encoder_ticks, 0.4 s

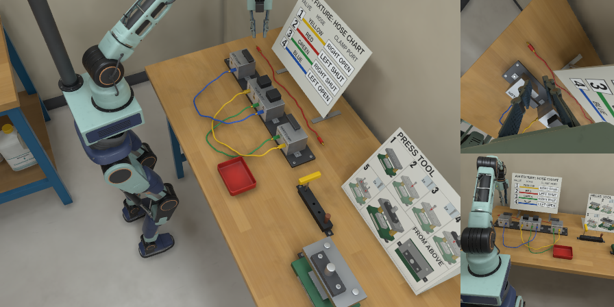R joints -5 50 3 59 -6 70 -50, 676 62 173, 4 -4 -100, 86 -51 6, 30. Torso joints 410. Camera -121 -1124 1319, 29 51 -81, 88 -48 1
1992,2613,2086,2719,1985,2839,1475,30,410

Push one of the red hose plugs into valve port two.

1951,2754,2121,2553,1951,2845,1354,30,410
